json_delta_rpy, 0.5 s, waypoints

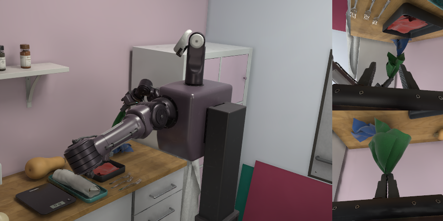R 594 -148 1171, 71 0 -70, 0 100 0, 2. L 419 131 1054, 40 -85 -34, 91 42 0, 50. Base. Camera -739 1156 1708, 60 -75 -27, -77 -64 6

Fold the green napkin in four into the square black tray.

{"right": {"position": {"x": 18.6, "y": -14.2, "z": 22.5}, "rotation": {"roll": 0.1, "pitch": -2.2, "yaw": -0.3}, "grip": 0.03}, "left": {"position": {"x": -0.1, "y": -0.1, "z": 0.0}}, "base": {"forward": 0.0, "left": 0.1, "turn_left": 0.0}}
